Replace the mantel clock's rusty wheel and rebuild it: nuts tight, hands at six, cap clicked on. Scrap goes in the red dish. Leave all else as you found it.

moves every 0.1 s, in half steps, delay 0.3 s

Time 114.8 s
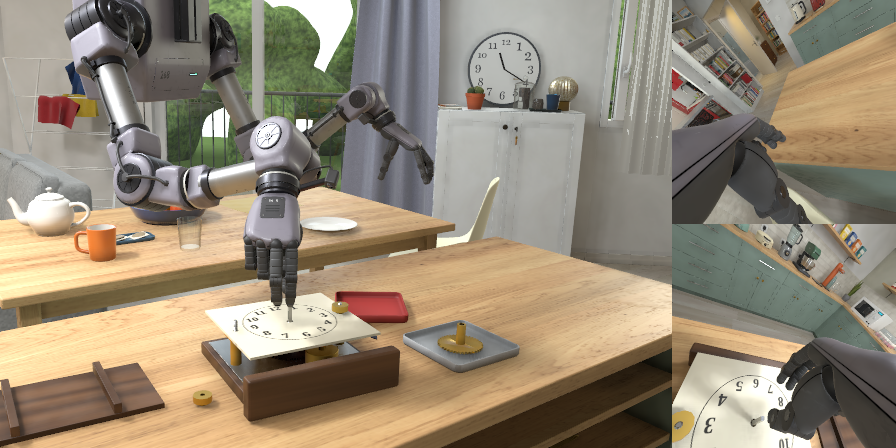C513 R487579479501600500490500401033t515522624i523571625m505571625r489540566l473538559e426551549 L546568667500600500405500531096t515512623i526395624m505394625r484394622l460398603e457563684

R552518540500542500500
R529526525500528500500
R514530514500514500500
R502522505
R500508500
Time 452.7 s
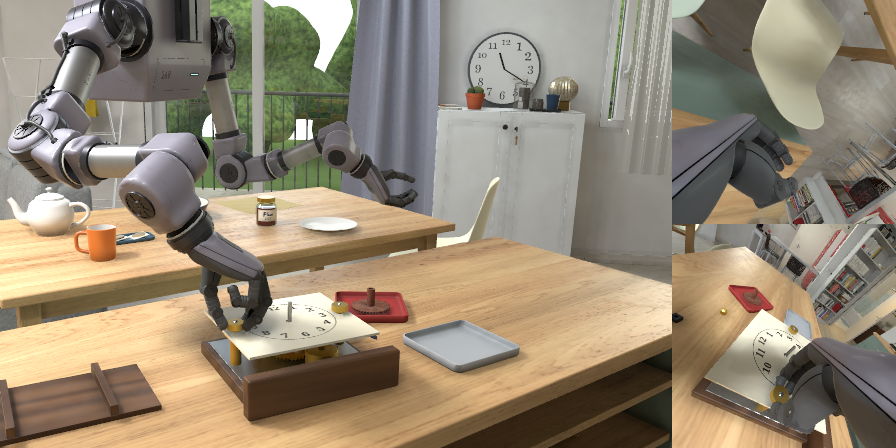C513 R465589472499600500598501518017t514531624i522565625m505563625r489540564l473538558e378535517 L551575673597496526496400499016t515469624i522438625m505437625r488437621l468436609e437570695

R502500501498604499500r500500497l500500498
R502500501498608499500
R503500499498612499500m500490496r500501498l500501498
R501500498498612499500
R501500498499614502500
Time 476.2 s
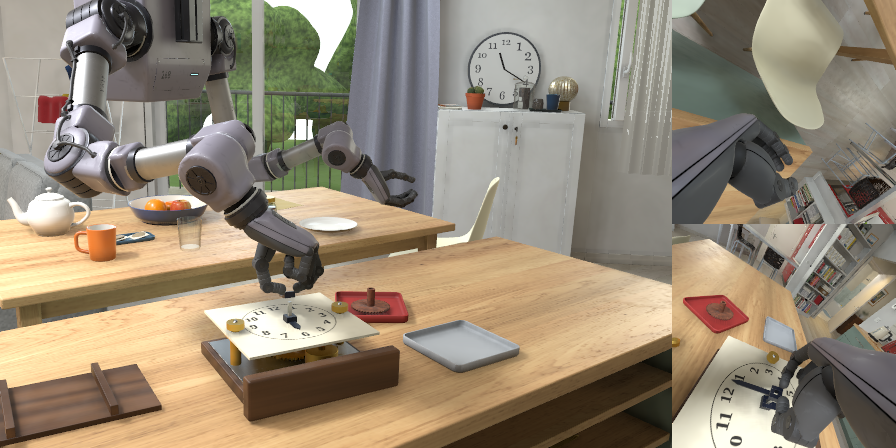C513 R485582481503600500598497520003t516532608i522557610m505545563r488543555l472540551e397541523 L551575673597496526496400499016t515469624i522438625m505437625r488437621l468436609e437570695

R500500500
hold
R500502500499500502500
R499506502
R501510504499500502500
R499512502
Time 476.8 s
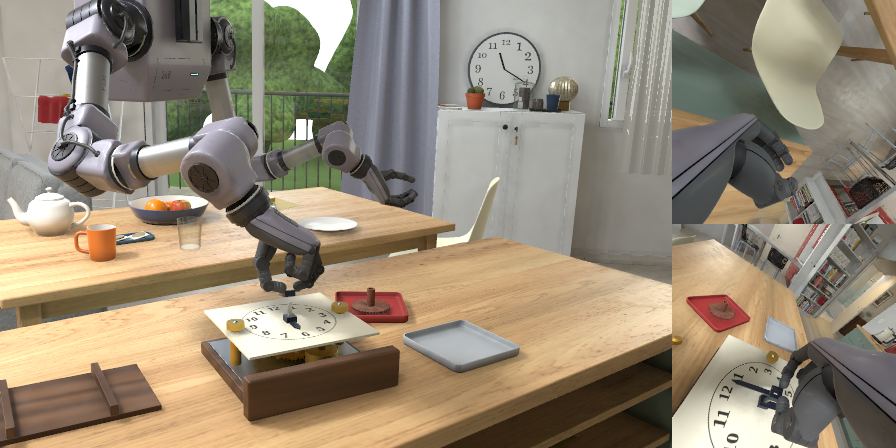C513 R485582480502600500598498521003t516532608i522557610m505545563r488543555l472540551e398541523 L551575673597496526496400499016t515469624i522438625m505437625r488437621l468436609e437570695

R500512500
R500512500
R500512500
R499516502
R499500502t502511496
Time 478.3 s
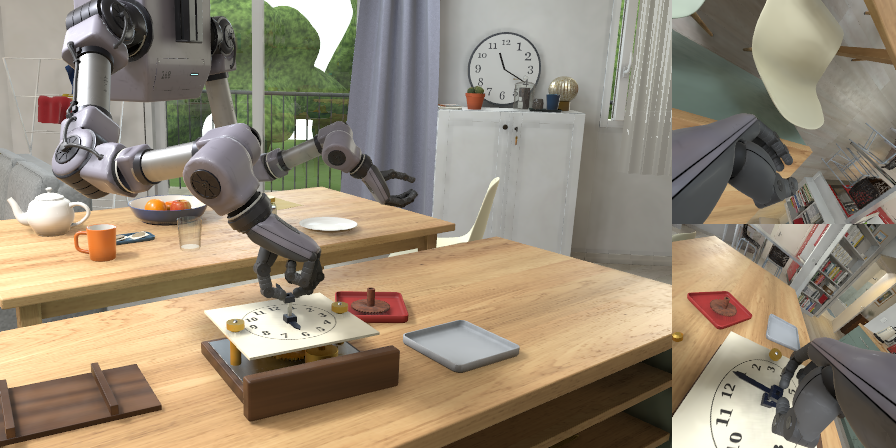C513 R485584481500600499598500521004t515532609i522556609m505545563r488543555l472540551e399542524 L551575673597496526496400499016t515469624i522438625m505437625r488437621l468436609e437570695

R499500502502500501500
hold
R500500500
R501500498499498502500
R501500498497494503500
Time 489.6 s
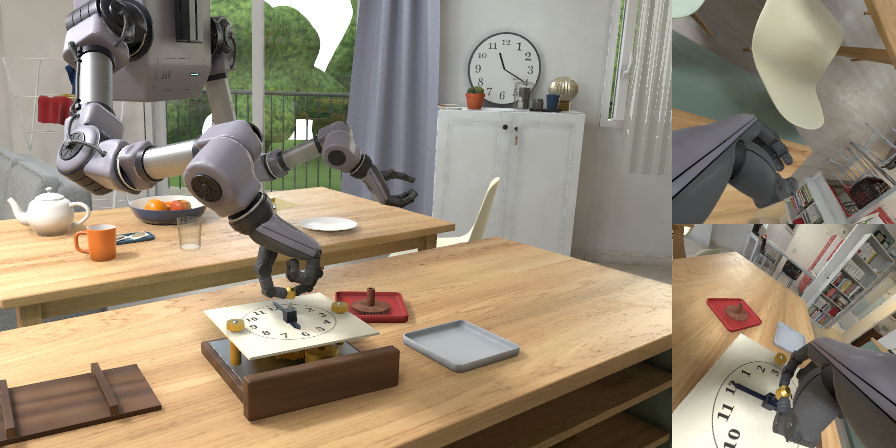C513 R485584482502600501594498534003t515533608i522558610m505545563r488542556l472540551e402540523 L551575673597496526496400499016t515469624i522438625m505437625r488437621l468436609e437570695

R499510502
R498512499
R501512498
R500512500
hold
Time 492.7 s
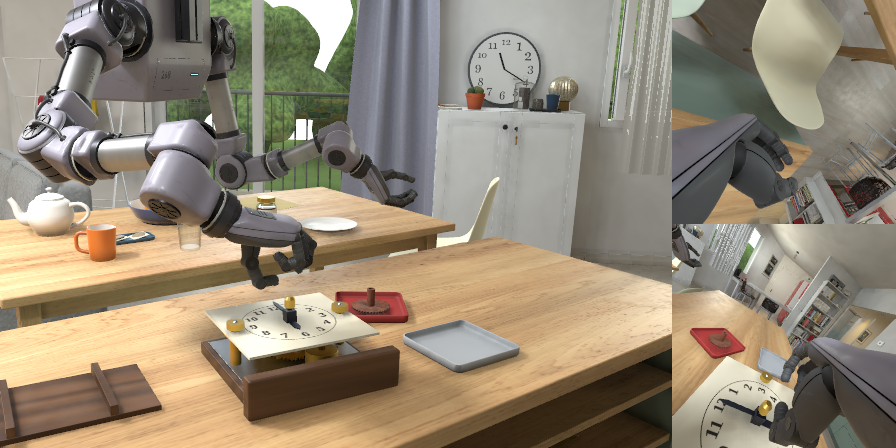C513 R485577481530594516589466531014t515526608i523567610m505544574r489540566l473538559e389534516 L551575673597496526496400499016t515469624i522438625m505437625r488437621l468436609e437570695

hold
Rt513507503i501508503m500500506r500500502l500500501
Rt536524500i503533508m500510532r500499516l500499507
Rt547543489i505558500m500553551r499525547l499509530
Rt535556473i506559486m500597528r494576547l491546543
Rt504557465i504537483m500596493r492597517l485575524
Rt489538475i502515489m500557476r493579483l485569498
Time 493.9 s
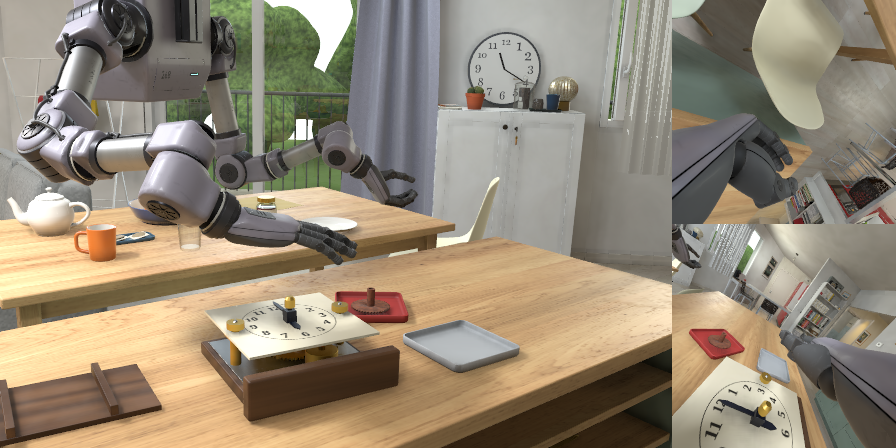C513 R484577481530594517589466531028t559601576i530639601m505648607r481638604l457616591e389534516 L551575673597496526496400499016t515469624i522438625m505437625r488437621l468436609e437570695

Rt467459497m500445454r505432449l514431469
Rt475470493i498474495l507462460
Rt486484496i500496499m500497492
Rt493494495m500499494r500500495
R500502500t492494495m500500495r500500498l500500495
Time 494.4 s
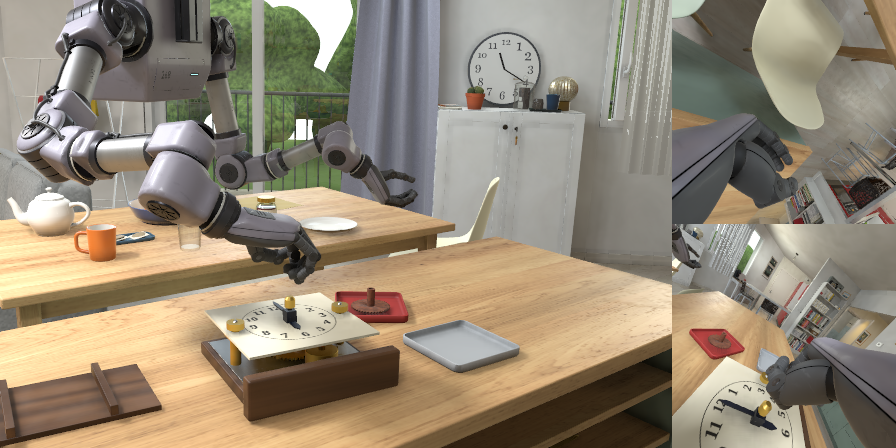C513 R484577481530594517589466531000t532555586i520546624m505545583r489541577l473540578e389534516 L551575673597496526496400499016t515469624i522438625m505437625r488437621l468436609e437570695

R502510501t493495495l500500496
R502520501502500501500t493493495i501513506
R501522503t493493496i501514506l500500498
R500520500t494494495i501515506
R500516500t494494495
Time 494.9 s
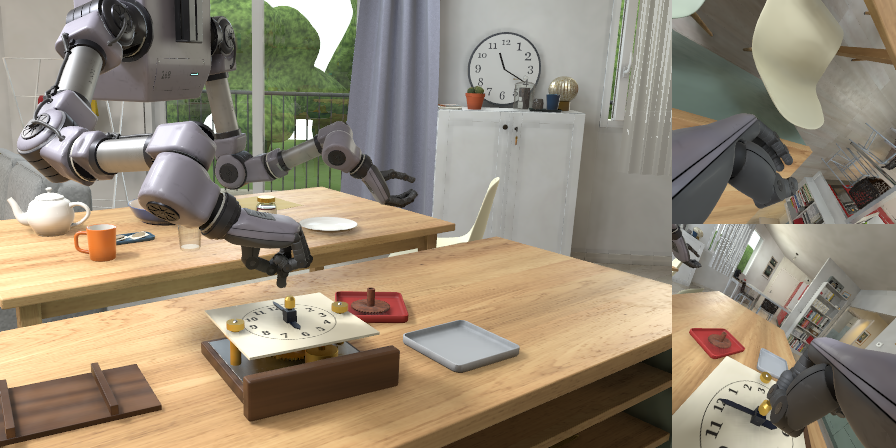C513 R485578481530594517589466531000t531549585i519535619m505544575r489540566l473537561e390535517 L551575673597496526496400499016t515469624i522438625m505437625r488437621l468436609e437570695

R500516500t495493495i501516507
R500516500t495493495i501518507
R500514500
R500510500t496492495
R502504501i502521508
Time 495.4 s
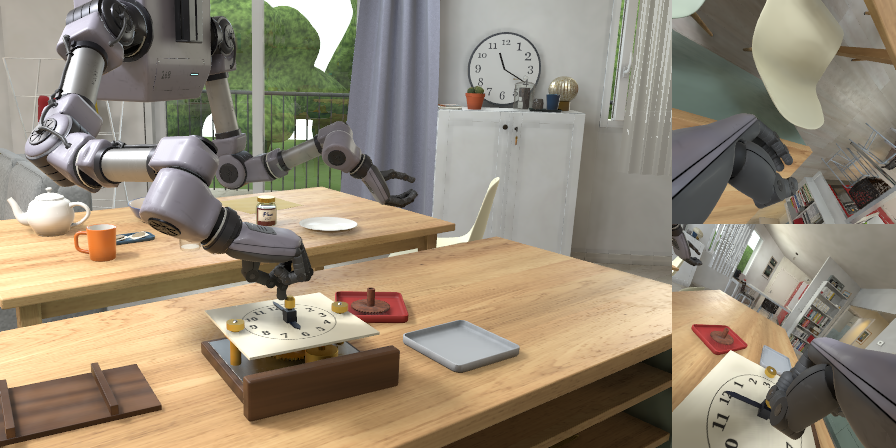C513 R485583481530594517589466530000t531547585i519534618m505544575r489540566l473537559e392536518 L551575673597496526496400499016t515469624i522438625m505437625r488437621l468436609e437570695

R502496501t496493494i502522509
R502488501t496495496i502524509
R502486501t496495495i502524509
R507486505t498498498
R509484505t498499498i501517505
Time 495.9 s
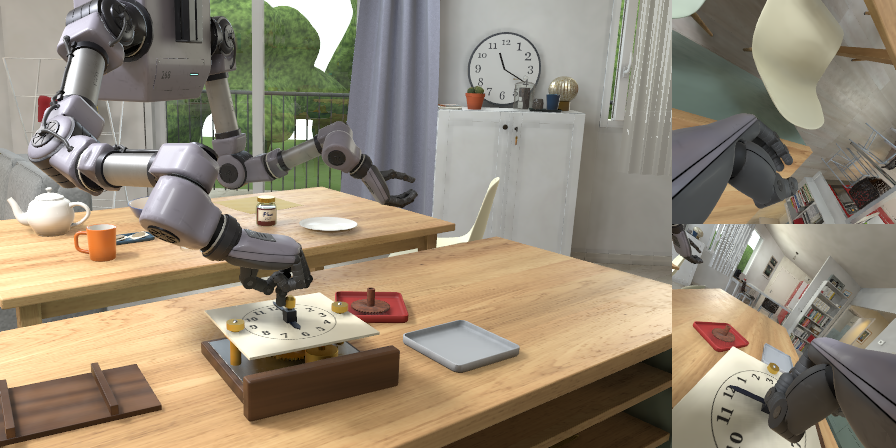C513 R484584481530594517589466531000t530542582i520537620m505544575r489540566l473537559e392536518 L551575673597496526496400499016t515469624i522438625m505437625r488437621l468436609e437570695

R509482505t497500498
R508478503t497500499i501517505
R509474505t497501499i501515505
R501482503i500502501
Rt498501499i499494498
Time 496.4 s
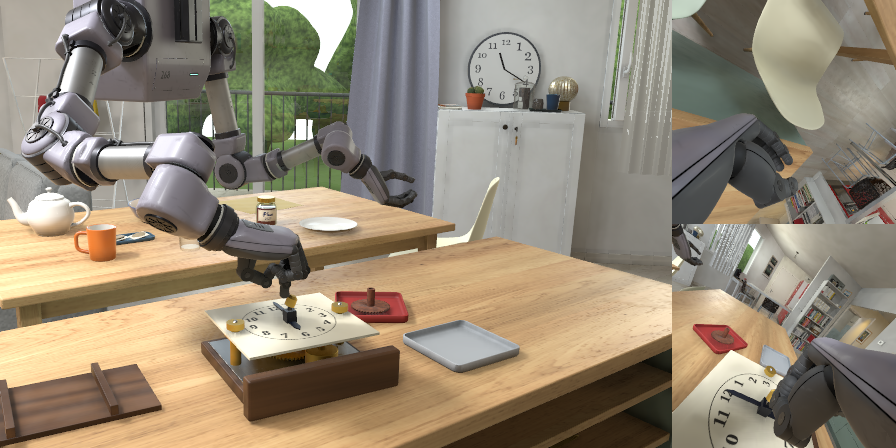C513 R484580481530594517589466531000t525541581i520548625m505544575r489540566l473537559e391535517 L551575672597496526497400499016t515469624i522438625m505437625r488437621l468436609e437570695

Rt499501499
Rt499501499i500495499
R502502501
R501508498t499501500i500501500
R503516497
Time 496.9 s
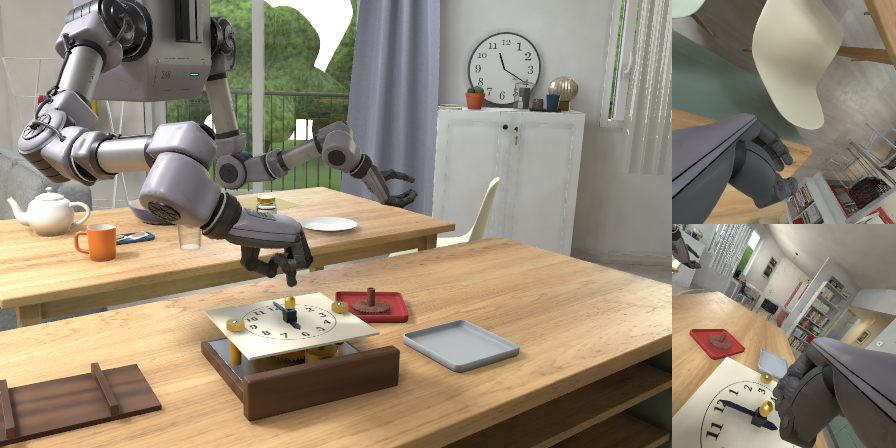C513 R485577481530594517589466531000t522543581i520547624m505544575r489540566l473537559e390534517 L551575673597496526496400499016t515469624i522438625m505437625r488437621l468436609e437570695

R503520499i500499500
R500520500
R498520499
R500522500
R500526500
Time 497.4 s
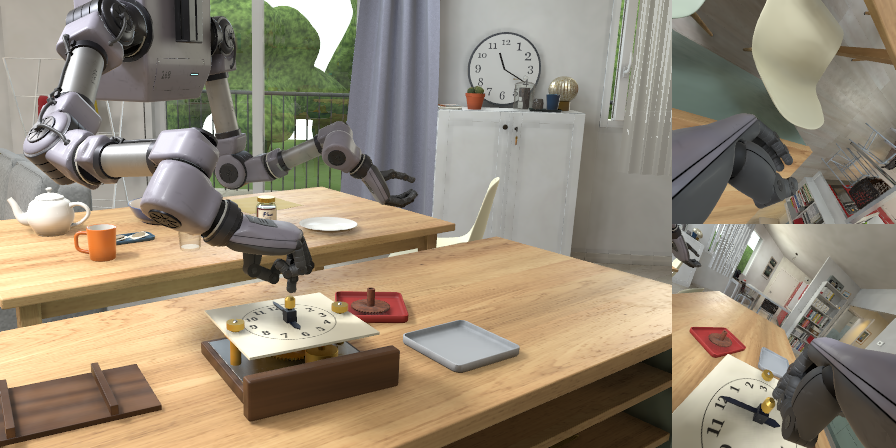C513 R485580481530594517589466531000t521544581i520548625m505544575r489540566l473537559e392536518 L551575673597496526496400499016t515469624i522438625m505437625r488437621l468436609e437570695

R497534501
hold
hold
R492524506
R494516506
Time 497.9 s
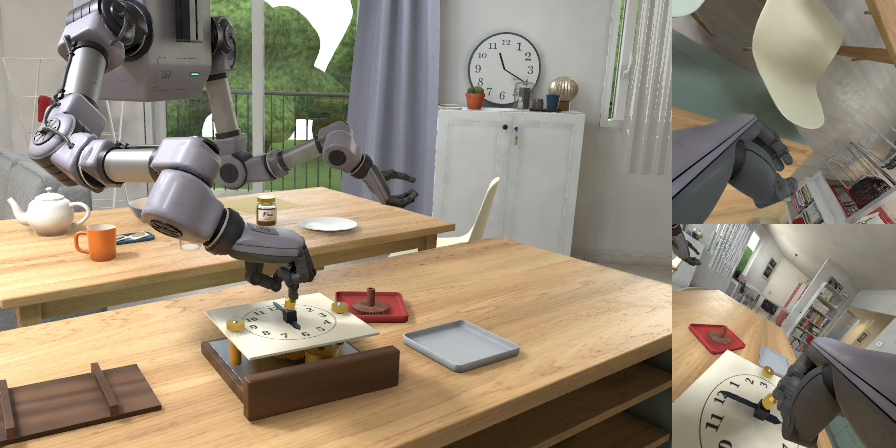C513 R486582480531593518588465531000t521544581i520547624m505544575r489540566l473537559e393536518 L551575672597496526496400499016t515469624i522438625m505437625r488437621l468436609e437570695

R494510506
R494504506
R494496504
R497488503i500499500
R499480502
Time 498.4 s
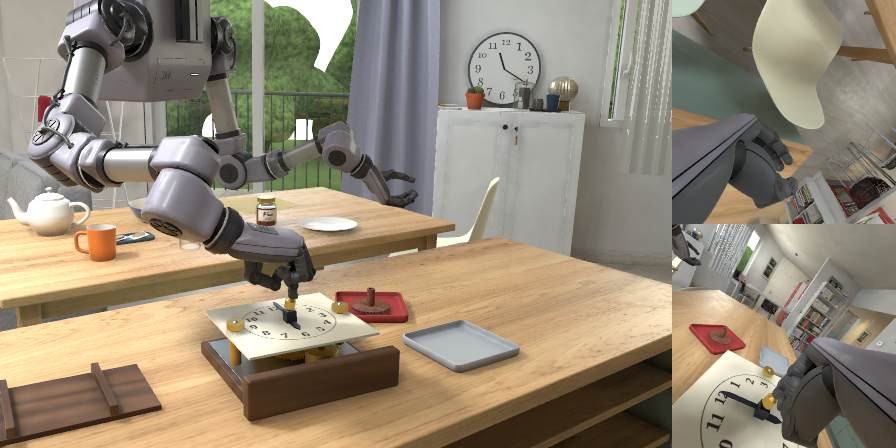C513 R485581480530594517589466531000t521544581i520548625m505544575r489540566l473537559e392536518 L551575672597496526496400499016t515469624i522438625m505437625r488437621l468436609e437570695

R500474500
R500482500
R500492500
hold
hold
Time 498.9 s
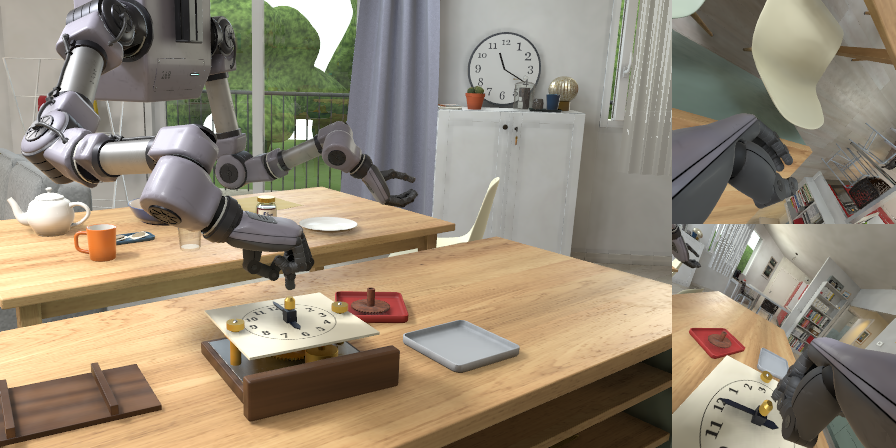C513 R485577481530594517589466531000t521544581i520546624m505544575r489540566l473537559e390534517 L551575673597496526496400499016t515469624i522438625m505437625r488437621l468436609e437570695

R502482501 Lt500502500i500498500m500498500r500498500l500498500
R508462503497500503500 Lt500505500i501494500m500495500r500495500l499495500
R520446509492500512500 L500500500500498500500t500509500i501491500m500491500r499491500l498492500
R534442517489502519500 Lt500511500i501490500m500490500r499490500l498490500
R548444526487502523500 Lt500511500i501489500m500489500r499489500l498489500
R554452528486502527500 Lt500511500i501489500m500489500r499489500l498489500
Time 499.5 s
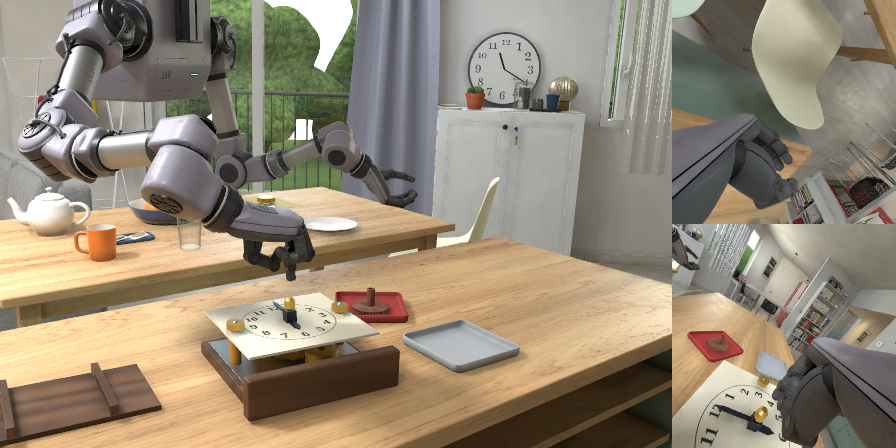C513 R486572481528595516590468531000t521544581i520546624m505544575r489540566l473537559e391533516 L551575673597496526496400499023t515472624i522434625m505434625r488434621l468433609e437570694

R559458530484500528500 Lt500511500i501489500m500489500r499489500l498490500
R559460530485500524500 Lt500511500i501489500m500489500r499489500l498490499
R552462527490500517500 Lt500511500i501489500m500489500r499489500l498491498
R538470520494500511500 Lt500512500i501489500m500489500r499489500l498492498
R519482511 Lt500511500i501490500m500490500r499490500l498492497
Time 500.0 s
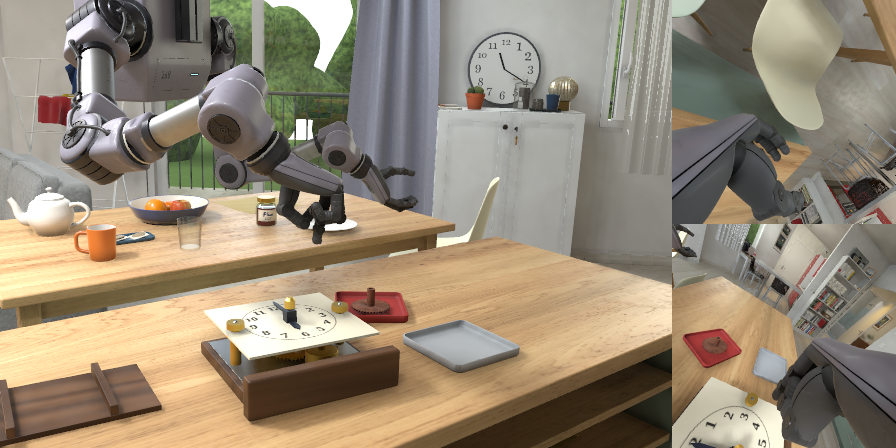C513 R498559487507600504594492532000t521544581i520546624m505544575r489540566l473537559e413536523 L551575673596496527496400499058t515489624i524416625m505416626r486416622l464415610e437570694

R507494505499500502500
hold
Lt500501500
Lm500499500
hold
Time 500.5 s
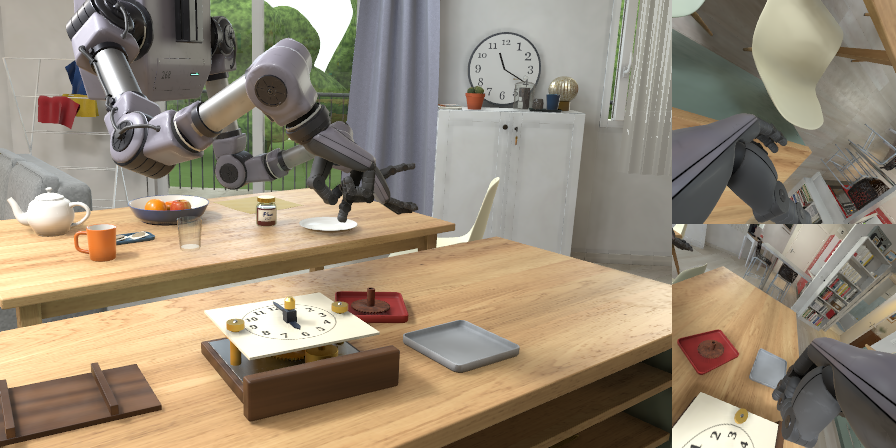C513 R504554490501600500595499532000t521544581i520546624m505544575r489540566l473537559e422534526 L551575673596496526496400499089t515505624i525401625m505402626r485401622l462405607e437570694

R498502499
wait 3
Rt500501502i500504502
Rt499499517i502519505m500501511r500499505l500500501
Rt497481538i504539505m500514535r500501524l501497514
Rt495458540i505549500m500537547r499528550l499511539
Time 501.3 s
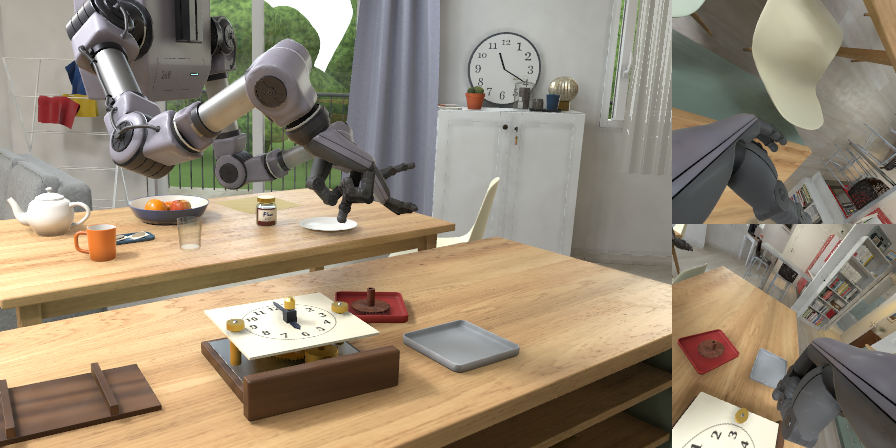C513 R504554490501600500595499532000t521544581i520547624m505544575r489540566l473537559e422534526 L551575673596496526496400499090t515506624i525401625m505401626r485401622l462405607e437570694

Rt495448524i504538496m500557536r496555549l492543547
Ri502523495m500543515r495563527l487564528
Rt499481497m500526501r497536505l490548506
Rm500511499r498517498l495525494
Rt500497499r499507499l498509496
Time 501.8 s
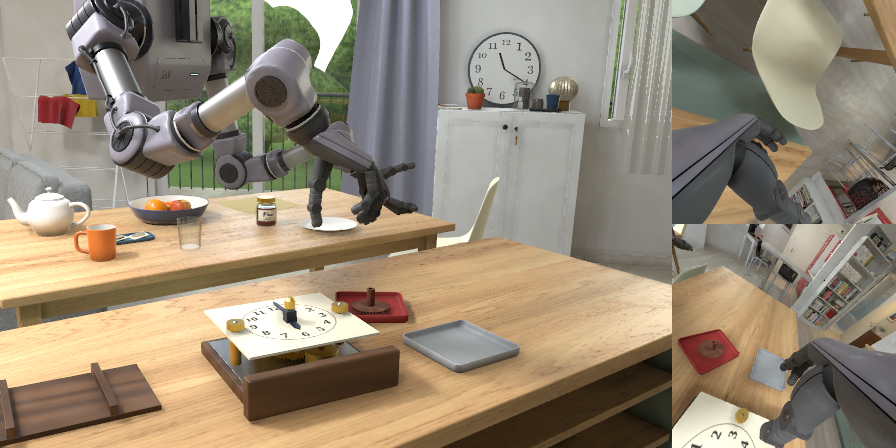C513 R504554490501600500595499532089t515494625i526602626m505595626r486588624l466576610e422534526 L551575673596496526496400499090t515506624i525401625m505401626r485401622l462405607e437570694

Rl499505497
hold
hold
hold
hold
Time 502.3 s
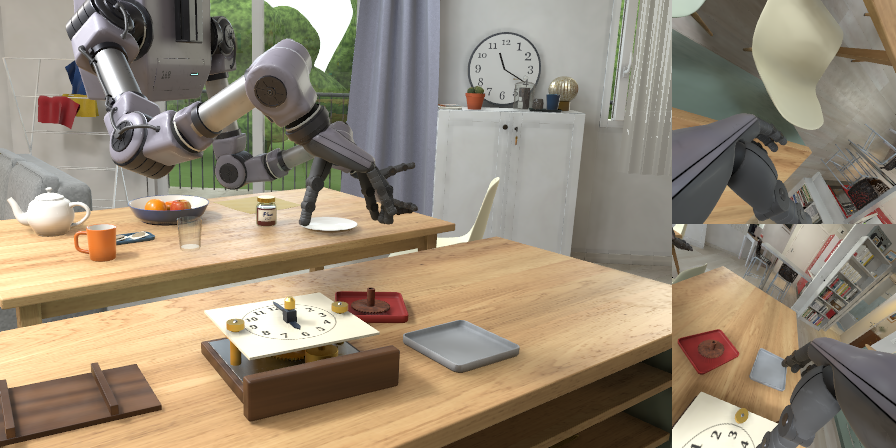C513 R504554490501600500595499532096t515488623i526603625m505606625r484606622l461600604e422534526 L551575673596496526496400499090t515506624i525401625m505401626r485401622l462405607e437570694

hold
hold
hold
hold
hold
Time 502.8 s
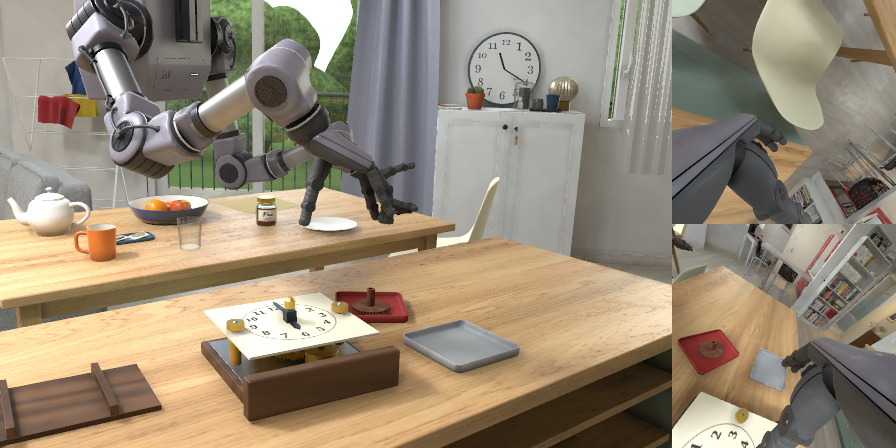C513 R504554490501600500595499532096t515488623i526604625m505606625r484606622l461599605e422534526 L551575673596496526496400499090t515506624i525401625m505401626r485401622l462405607e437570694

hold
hold
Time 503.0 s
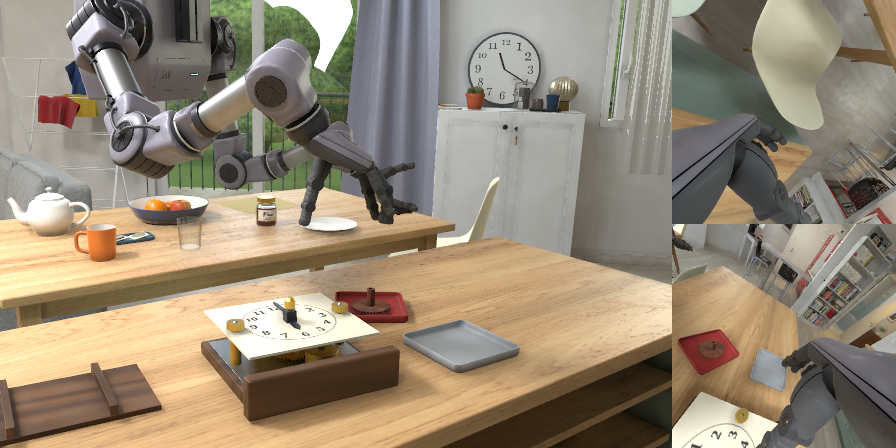C513 R504554490501600500595499532096t515488623i526604625m505606625r484606622l461599605e422534526 L551575673596496526496400499090t515506624i525401625m505401626r485401622l462405607e437570694

hold
hold
hold
hold
hold
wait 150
done
